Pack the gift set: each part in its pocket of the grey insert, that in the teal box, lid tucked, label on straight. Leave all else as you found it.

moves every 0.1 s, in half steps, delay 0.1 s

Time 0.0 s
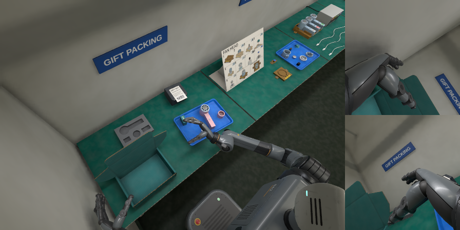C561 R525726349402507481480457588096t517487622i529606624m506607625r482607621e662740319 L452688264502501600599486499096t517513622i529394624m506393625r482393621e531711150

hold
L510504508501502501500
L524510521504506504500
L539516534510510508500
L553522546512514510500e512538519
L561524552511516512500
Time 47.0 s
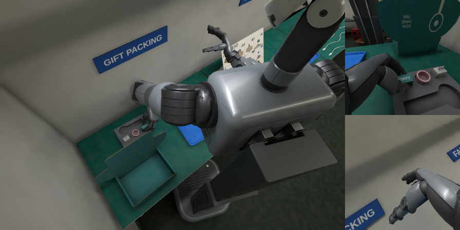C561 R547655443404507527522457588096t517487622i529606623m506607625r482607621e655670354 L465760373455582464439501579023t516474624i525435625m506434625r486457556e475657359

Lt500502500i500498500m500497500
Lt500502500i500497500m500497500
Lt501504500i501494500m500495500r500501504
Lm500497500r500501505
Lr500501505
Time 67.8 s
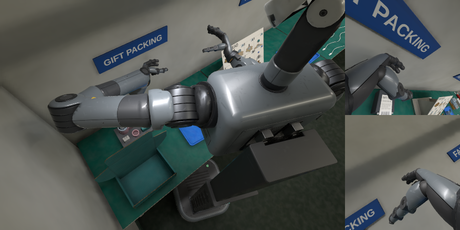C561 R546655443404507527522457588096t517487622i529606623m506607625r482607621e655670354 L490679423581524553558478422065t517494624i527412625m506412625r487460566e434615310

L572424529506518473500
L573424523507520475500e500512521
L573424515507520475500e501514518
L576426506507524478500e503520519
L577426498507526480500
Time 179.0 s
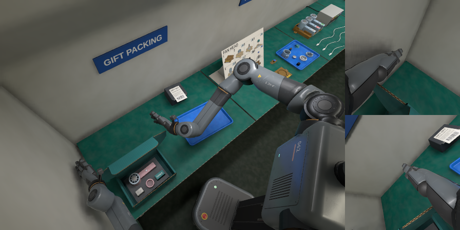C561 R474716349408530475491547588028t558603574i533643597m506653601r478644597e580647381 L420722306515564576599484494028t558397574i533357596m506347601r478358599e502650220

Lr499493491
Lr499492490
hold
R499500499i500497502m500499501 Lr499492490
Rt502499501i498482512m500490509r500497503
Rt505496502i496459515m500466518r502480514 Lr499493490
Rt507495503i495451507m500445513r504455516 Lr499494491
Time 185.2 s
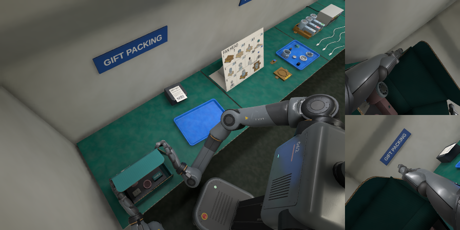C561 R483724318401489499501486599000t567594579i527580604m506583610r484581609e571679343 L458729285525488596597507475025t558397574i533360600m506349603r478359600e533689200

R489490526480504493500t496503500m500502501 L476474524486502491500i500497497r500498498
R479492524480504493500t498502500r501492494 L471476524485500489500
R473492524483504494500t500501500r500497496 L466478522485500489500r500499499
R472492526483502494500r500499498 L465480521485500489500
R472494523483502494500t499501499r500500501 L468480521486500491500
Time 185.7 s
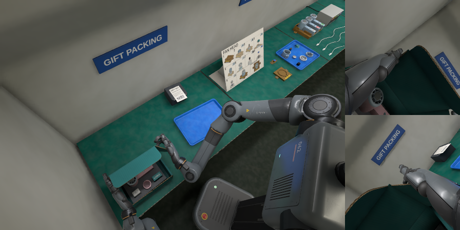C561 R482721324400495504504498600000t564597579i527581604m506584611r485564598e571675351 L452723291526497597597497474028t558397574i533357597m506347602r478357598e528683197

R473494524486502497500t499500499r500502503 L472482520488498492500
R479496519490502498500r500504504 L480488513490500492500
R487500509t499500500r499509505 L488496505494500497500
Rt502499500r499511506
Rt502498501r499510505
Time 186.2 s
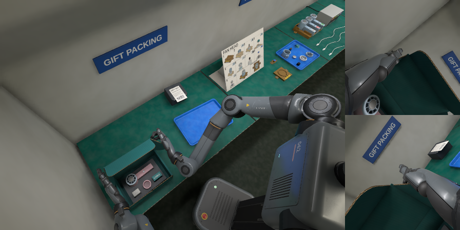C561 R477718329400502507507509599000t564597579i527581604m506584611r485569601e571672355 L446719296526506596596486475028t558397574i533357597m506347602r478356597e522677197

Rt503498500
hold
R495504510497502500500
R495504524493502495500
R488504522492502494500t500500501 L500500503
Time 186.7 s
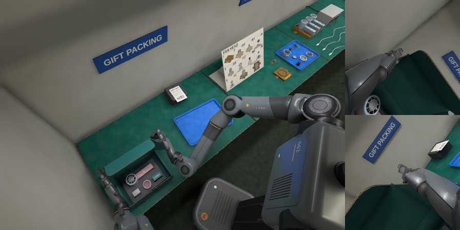C561 R476718330400502507507510599000t568594579i527581604m506584611r484579606e571672355 L446719295526506596596487475028t558397574i533357597m506347602r478356597e522677197

R478504506493502495500 L500500508499498499500
R471504486494502497500 L499502511
R469504474499504501500t498501500 L502504511500496497500
R469504472503506503500t498502500 L504504510500496497500
R471504475503506503500 L505504509499496499500
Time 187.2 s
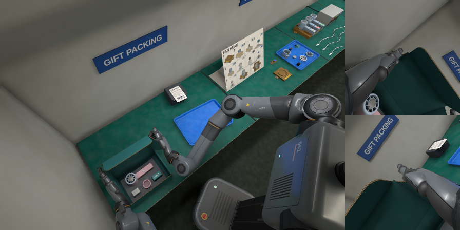C561 R473718330401507508509515598000t568594580i527581604m506584611r484579606e569672353 L446718297525506597596486476028t559397574i533357597m506347602r478356597e523678197

R478504479503506503500t498502499 L505504509499496499500
Rr500496500
Rt500500499r500495499 Lt497500501
Rt499500500r501494499 L501502507
Rr501493499 Lt497499501r500502502
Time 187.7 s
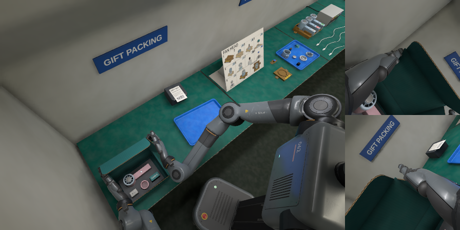C561 R469718326401506514515512598000t566596579i527581604m506584611r484583606e567673346 L447718298521507598597485480028t559397574i533357596m506347602r478355596e525680196

Rt499500500r501493500 Lt497499500
Rr501492500 Lr500502503
Rt501500500i500503502m500501500r500497500 Lt496498500
Rt500501499i501517508m500510505r500501502
Rt498503498i503537508m500531509r499516508 Lr500503503
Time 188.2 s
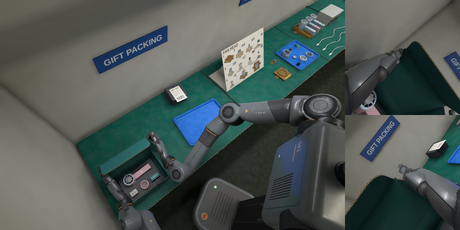C561 R469718326401506514514512598000t567595579i527583606m506585611r484582606e567673346 L447718298520507598597485481029t559397574i533357596m506347602r478354596e525680196

Rt495505497i505549495m500552500r497540505 Li500501500
Rt493506496i504540487m500551490r495549496
Rt495504498i503524485m500536483r496543485 Lt497499500i500500499
Rt496503499i501511491m500517487 Lr500502503
R497506506t495503499m500507493r499510491 Li500499500
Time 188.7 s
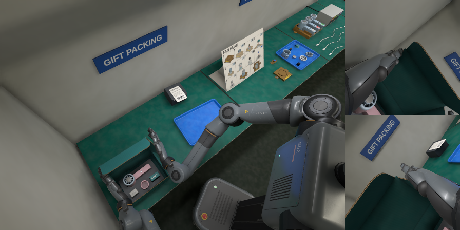C561 R468718325401506513514513598026t562601575i533639600m506648606r479639603e567673345 L447718298521507598597485481028t559397574i533358596m506347602r478355596e525680196

R497506506t494503499i500502498 L501504507t496498500
R493506501t495503499 L498504504r500503503
R486506491t497502499r500501499 L492502500r501504504
R482508486t497502499 L487502495t497499500
R486508491t496502499r500501499 L490502495r500502501
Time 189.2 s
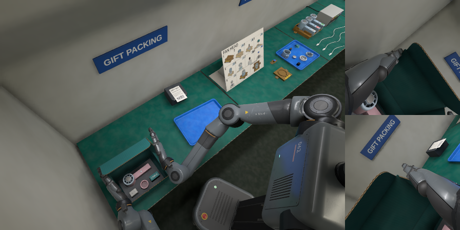C561 R467718324401506513514513598028t559603574i533642597m506653602r478645597e566673344 L446718298521507598597485480028t558396574i533357596m506347602r478357599e525680197

Rr500501498 Lt497499500
Rt497501500 Lr500498498
hold
R497506506t502499501i500499501 Lt498500500r500498498
Ri498487510m500493506r500501499
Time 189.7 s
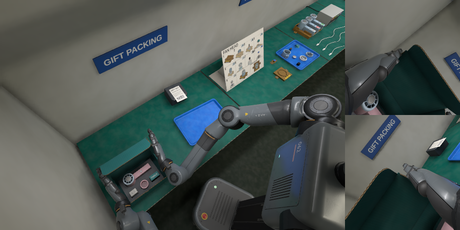C561 R466718323401506513514513598026t556604573i533642597m506653602r478643599e566674342 L445718297521506597597485480027t557396574i533357596m506347602r478357598e524679197

Rt504497502i496464516m500472516r501487509 Lt499500500
Rt505494504i495448509m500448514r504461515 Lt497499500
Rt506495504i496455498m500445503r505447510 Lt498499500
Rt503497502i498475494m500463496r504452496
Rt503498501r502473492
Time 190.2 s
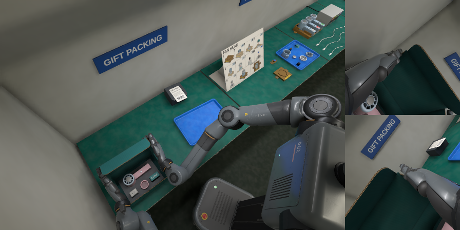C561 R466718323401506513514513598000t565598577i528587608m506596616r483597613e566674341 L445718297522506597597485480028t557396574i533357596m506347602r478356597e524679197

Rt501498501i500495498m500493497
Ri500496498r501491496 Lt498500501
Rt501498502i500497498m500498498r501491496
R500506497501498504500t501498502i500498498r501490495 L501504501503502500500
R505508490507498507500r501489495 L507508493506502503500t497499500
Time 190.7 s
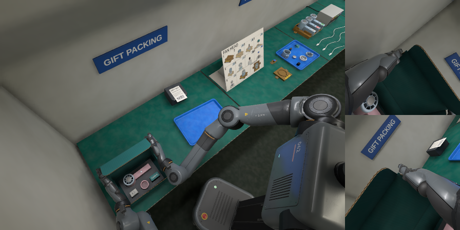C561 R466718323401506514514513598000t567595579i527581605m506585611r484585608e566674341 L445718297521507598597485480028t557397574i533357596m506347602r478356597e524679197

R508512485509498510500r501489495 L512512484508502506500
R511514482511500512500t499500500r501488495 L514516479511502506500
R512516481512500513500t498501500i500500501 L515518478513502505500
R512520481512498513500i500501501r501488495 L514520477512502508500
R512522481512496513500i500501501 L512522478514504509500t496498500
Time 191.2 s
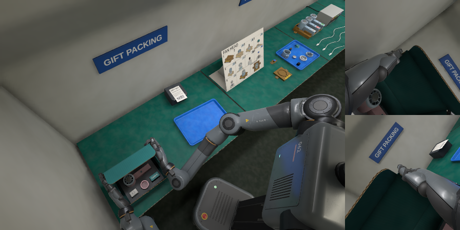C561 R469719319401495513513502599000t568593580i527580604m506585611r484581606e567677335 L449721291522499598597493478028t557397574i533357596m506347602r478356597e528682196

R512526481509494513500t498502499e522530461 L511526479514506509500
R509528481507492510500r501491496e526534466 L508530482514506509500t498499500
R511534482505490506500e525530471 L505534485515506508500t499500500
R509536483503488503500t498502499 L502532487511508506500
R506534489501486499500t497502500 L498526489507508505500t499500500
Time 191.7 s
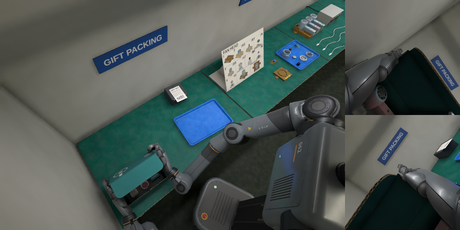C561 R474724314401486506508492599000t567595579i527581604m506585611r484576604e571683328 L452728285526488596597506475027t556396574i533357596m506347602r478356597e529687204

R506524489500488497500r500496498 L496516493503506503500
Rt499500500r500497499
Rr500499500 L501500499
R502506496499500499500t501499500r500500501
Rt502499500r500500501
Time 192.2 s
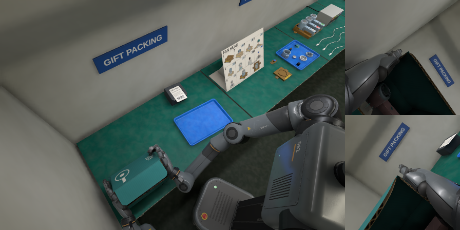C561 R474727312401487499501491600000t564596579i527581604m506585611r485574603e573685328 L452731284529487595595508471027t555396574i533357596m506347602r478356597e527688212

Rr500501501
Rt502499500r500501501
Rr500502501 L500502492500496500500
L506504471499490501500t501500500
Rr500502500 L515500448497482503500e543508423
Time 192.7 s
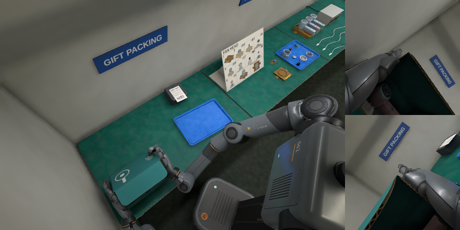C561 R474728312401488499500491600000t567595579i527581604m506585611r484577605e573685329 L452731282527487595596508473027t556396574i533357596m506347602r478356597e528688210

L523486433493474504500t501500500e570506393
R500500497 L526466433488468505500t501500500e588500385
Rr500501500 L526440455484468506500e595494400
L526420481480472505500t501501500e595496427
L525412510479478503500e590506459
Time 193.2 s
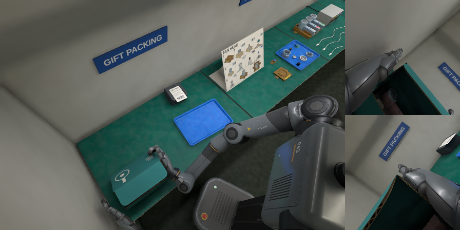C561 R474728312401488499500491600000t567595579i527581604m506585611r484579605e573685329 L457722267501500600599511499028t558397574i533357596m506347602r478356597e547688184

L524414532476482500500t500501500
L527426554473486497500t500499500
L531442567472488493500
L530462578474492489500
L530476584474496486500
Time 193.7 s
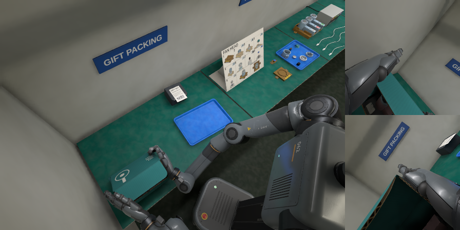C561 R474728312401488499500491600000t567595579i527581604m506585611r484579606e573685328 L463705277487522597599510511028t558397574i533357596m506347602r478356597e567694183

L531488588472498485500
Rr500499500 L528496588473502482500e464518552
L521500589464512473500
Rt500501501 L511504571458524465500
L488508514462536467500
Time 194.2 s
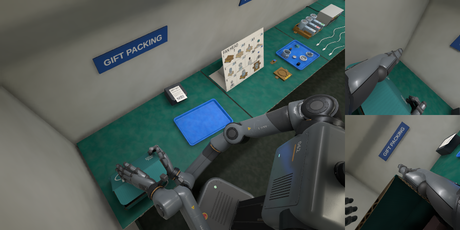C561 R475728312401488499500491600000t567595579i527581604m506585611r484579606e573685328 L472702303499553585599491506028t558397574i533357597m506347602r478356597e558700197

L472512460473542470500
Rt500500501 L472510436484536477500
Rt501499500 L480510437490528483500
L492516450493520490500
Rt499501499r500499499 L500518465496512496500
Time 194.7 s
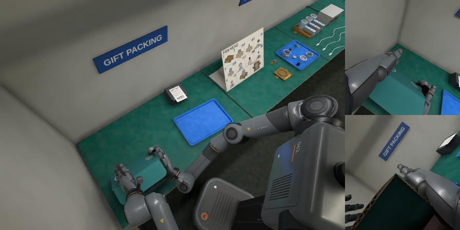C561 R474728312401488499500491600000t568594580i527581604m506585611r484579606e573685328 L468706293537564567593469479028t558397574i533357597m506347602r478356597e534683188

L504512480
Rt501500500 L500504492499500499500r500501501
Rt500499500
Lr500501501
Rt499501500i500501501 Lr500501501
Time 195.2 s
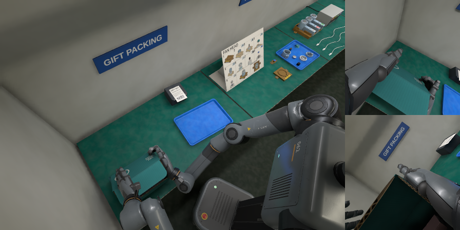C561 R474728312401487499500491600000t567595580i527581604m506585611r484579605e573685328 L469708289540565565591467476028t558397574i533357597m506347602r478357598e534681185

Rt500501499i501509505m500504502r500501501
Rt498503498i503530509m500523508r499511507
Rt494505496i505548500m500548503r497533509 Lr500500501
Rt492506496i505547490m500554494r495552499
Rt494505497i503529486m500540486r495551486 Lr500499500
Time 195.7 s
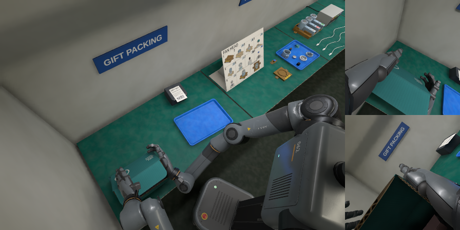C561 R474728312401487499500491600000t565598577i530610614m506608619r483592613e573685328 L469708289540565565591467476028t558397574i533357597m506347602r478357598e534681185

Ri501512491m500520488r497527487 Lr500499499
Rt497502499i501506493m500508493r499510491 Lr500499498
Rm500505495r499505494
R501498501t499501499i500503497 Lr500499499
R508488512504494496500t499501499r500503497
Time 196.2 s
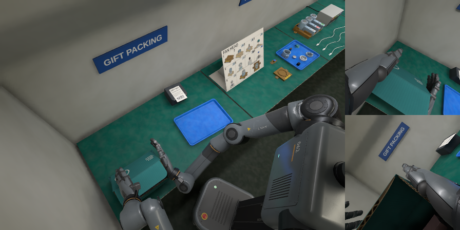C561 R474728312401488500501491600027t558603574i533642597m506651603r478643598e573685328 L469708289540565565592467476028t558397574i533357597m506347602r478356598e534680185

R515478516509488495500m500501499
R521476514515480492500t499500500e500474586 Lr500499498
R522476504519474488500t500500501 Lr500499498
R520476495520472487500
R520480487520472487500 Lr500499499
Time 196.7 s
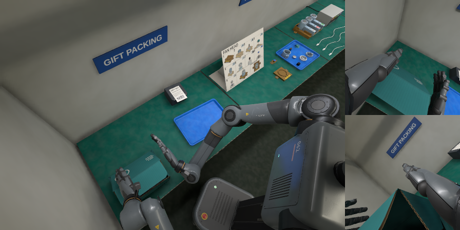C561 R479722313402497482483480597028t558603574i533643596m506653601r478644597e572679346 L469708289540565565592467476028t558397574i533357597m506347602r478356598e534680185

R522478483520472487500t501500500 Lr500498497
R524476476518472484500t498501500
R527474467516472482500t499501500 Lr500499497
R529472460516474482500t501499500 Lr500499496
R531468453517474480500t501499500
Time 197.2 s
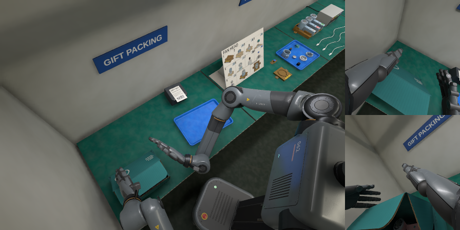C561 R486717306411517459455469584028t558603574i533643596m506653601r478644597e571665362 L469708289540565565591467476028t558397574i533357597m506347602r478356598e534680185

R531466445515474478500t499500500 Lr500498495
R533466441514474477500t499501500e485440516 Lr500498495
R533466438513474475500e484438512 Lr500500499
R530466438513476475500e483440505 Lr500501501
R527468435513474475500e475426493 Lr500501502
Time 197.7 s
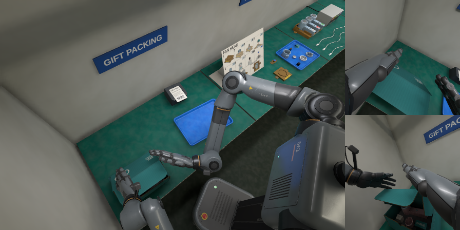C561 R495709291427539444433470568028t559603574i533643596m506653601r478644597e567649368 L469708289540565565591467476028t558397574i533357597m506347602r478354592e534681185

R522474434511472476500t500499500e462414470 Lr500501502
R516480434511472476500e457402455 Lr500501502
R506486435511472479500t499500500e460402441 Lr500501502
R496492439511472479500e468410435 Lr500501503
R489500443509472481500e477432442
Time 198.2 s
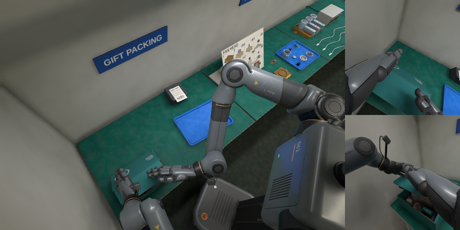C561 R501704273453559434413481545029t558603574i533643596m506653601r478644597e558626359 L469708289540565565591467476028t558397574i533357597m506347602r478355594e534680185

R485506448509474483500e483452445
R488516463508478488500e487470455
R491518476503486492500t501500500e490492468 Lr500502502
R496512487502494496500e495498486 Lr500502503
Re499502499
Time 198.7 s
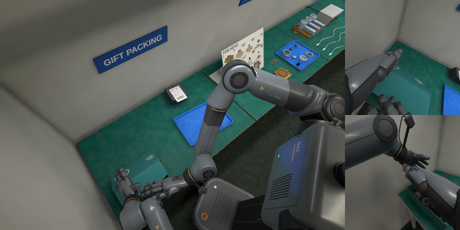C561 R499708260478569431403492524028t558603574i533643596m506653601r478644597e553615346 L469708289540565565592467476028t558397574i533357597m506347602r478355596e534680185

Lr500502503
hold
Rt499500500
Lr500501501
R494510505 L499500501
R487524512 L495500507
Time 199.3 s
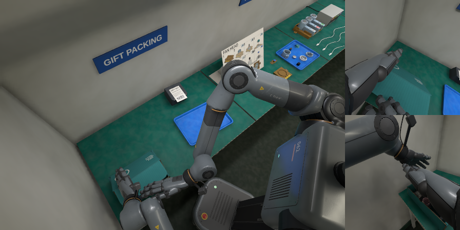C561 R499708260478569431403492523028t558603574i533643596m506653601r478644597e553615346 L469708289540565565592467476028t558397574i533357597m506347602r478356598e534680185

R485540513500498500500 L495500507
R488550511 L499502501
R494556508 L503506494500502500500
R495558507 L508510488
R495558507 L512516484r500500499
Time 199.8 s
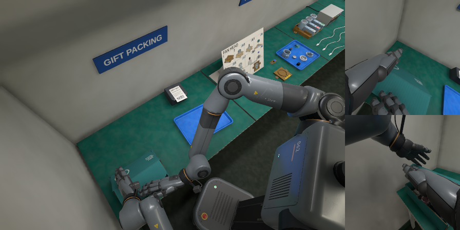C561 R496719263478569431403492522028t558603574i533643596m506653601r478644597e552625346 L468709290540565565591467476028t558397574i533357597m506347602r478357598e534680186

R494556508 L515520481
R492552510r500500501 L514522479r500499499
R494546508 L514524479
R495532507r500501499 L511518485
R497516506r500499501
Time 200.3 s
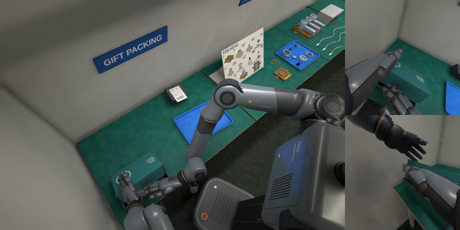C561 R494733265478569431403491522028t558603574i533643596m506653601r478643599e552638345 L472714284540565565591468475028t558397574i533357597m506347602r478356597e539681182

Rr500499501 L499502499
Rr500502498
hold
Rr500503496
R499508501r500504495 L501508499
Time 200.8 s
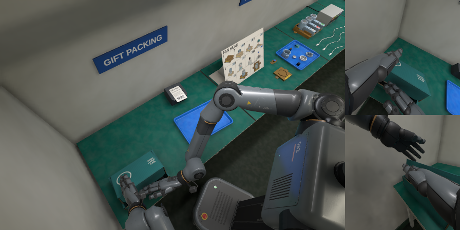C561 R494735265478569431403491522028t558603574i533643596m506653601r479641601e553640345 L473715283540565565591467476028t558397574i533357597m506347602r478356597e540681181

R497522503r500504494e506526503 L506520495
R497530503r500504494e512542510 L508528490
R497530503r499505493e512544508 L509532489
R500524500r500504495e507532499 L509534489
R502516496 L508534488
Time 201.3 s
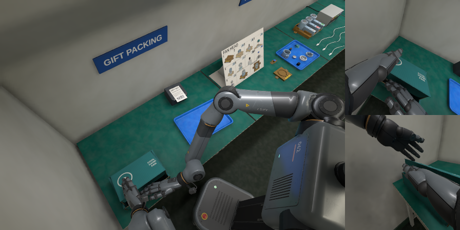C561 R495742265479569431403492522028t558603574i533643596m506653601r478642598e555647346 L474720281540565565592468476028t558397574i533357597m506347602r478355597e542682180

R508508488 L508536488
R517504480 L508536490
R527498476 L508536490
R534494478r500504496 L506534492
R541490479r500500501 L503532494r500501501
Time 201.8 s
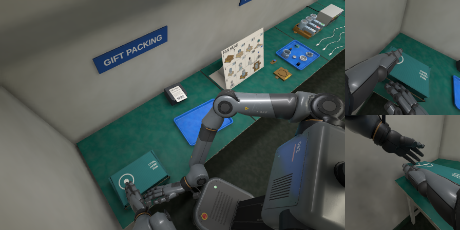C561 R500743260478569431403492523028t558603574i533643596m506653601r478646594e555650344 L476729279540565564592468476028t558397574i533357597m506347602r478355597e546683179

R539488483 L503532494
R535488487r500498503 L503530497
R530488492 L501528499
R520492495 L501518499
L501508499
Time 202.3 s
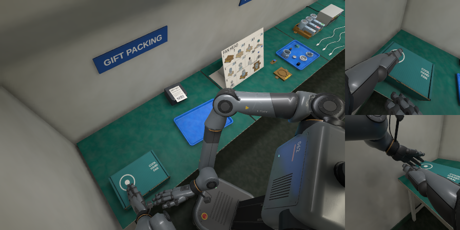C561 R509740256478569431403492523028t558603574i533643596m506653601r478645597e554648344 L477737278540565565591468475028t558397574i533357597m506347602r478356597e547685180

hold
hold
Rt501500500i500499501
Rt513490506i499494507m500497503r500498503
Rt523465522i498487513m500486512r502477517 Lr500502501
Rt511435540i497473522m500470520r507426518
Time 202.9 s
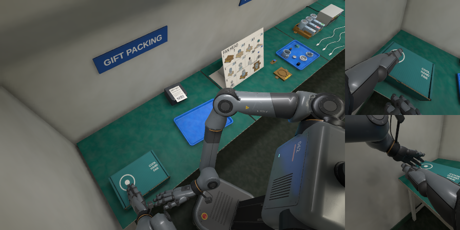C561 R510740256478569431403492523030t565599577i533640600m506651603r478643599e554648344 L477737278540565564592469475028t558397574i533357597m506347602r478355597e547685180

Rt476413545i497471520m500465519r508402482 Lr500502502
R500498500t441416529m500469511r506424454
Rt450444511i499487506m500482504
Rt471470498 Lr501502503
Rt486489497r500499493
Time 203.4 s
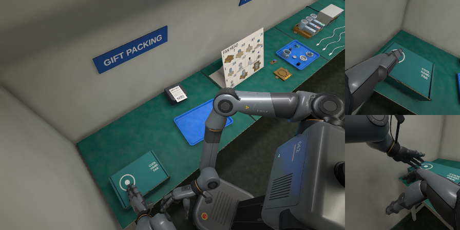C561 R510740256478569431403492523094t531498625i529609622m506610624r487541575e554648344 L477737278540565565592469475028t558397574i533357597m506347602r478356596e547685180

Rr500500495
R500498503499502499500t494508501i499492501m500496500
R508488515494506497500t498511501i499487501m500491500 L500502500
R511478530492512494500t500510501i499485501m500488500 L500500500
R509480549486518491500t500511500i499487500m500488500 L501498499
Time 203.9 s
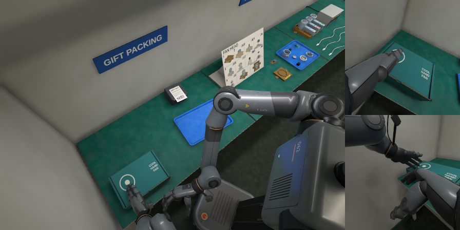C561 R511738258477568430404494526085t517497624i528595625m506601625r487540567e554647345 L477737278540565564592469476028t558397574i533357597m506347602r478356597e547685180

R504488564482524489500t500512500i499488500m500488500 L503494500r500501501
R501494569478526488500t500513500i499488500m500488500 L501492501
R498494572478526488500t500513500i499488500m500488500 L499492501
R497498571479526486500t500512500i499488500m500488500 L499490501r500499499
R494498570479526486500t500510500i500495500m500488500 L500490500
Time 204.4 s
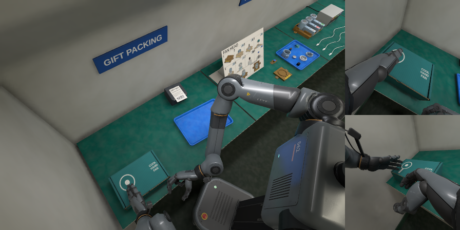C561 R511735276467558425412511547049t517514624i526576625m506583625r487540567e560646360 L477735277540565565591467476028t558397574i533357597m506347602r478357599e547685180

R495498569478526488500t500509500i500495500m500488500 L501490499r500499499
R497500571478526488500t500500499m500499500 L501490499r500499499
R498500569479528486500t500505499i499493499m500498499r500500498 L500490500
R500500568481528488500t500502500i500498500m500498500r500501500 L500490500
R501498567479526489500m500496500r500501500 L501490499
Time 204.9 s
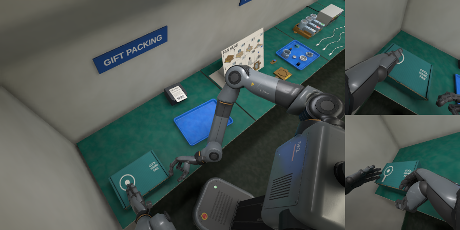C561 R509734295454547425430533563031t517523623i525568624m506573624r487540566e570645373 L477733277540565565591467476028t558397574i533357597m506347602r478356597e547684179

R504498567478526488500t500506499i500498499m500495499r500500498 L501490499
R507498564478526488500t499500500i500501500m500499500r500500501 L501488499
R508498563478526488500t500499500 L500486497
R508498563478526488500r500500502 L502488496
R510496561479528489500 L502488496
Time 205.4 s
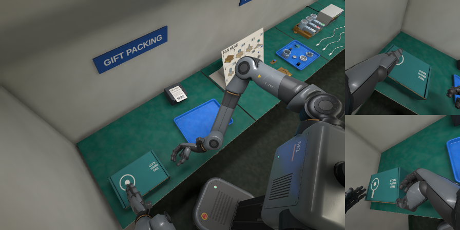C561 R510733313441538429452554569027t517525623i525568624m506569624r487541567e582644383 L477729277540565565591467476028t558397574i533357597m506347602r478356597e547683178

R513496559481528488500 L503486494
R513496559478526488500 L505486493
R514496557478526488500 L505490490
R516498556479526489500 L506492489499502501500
R514496554479526489500 L506492489
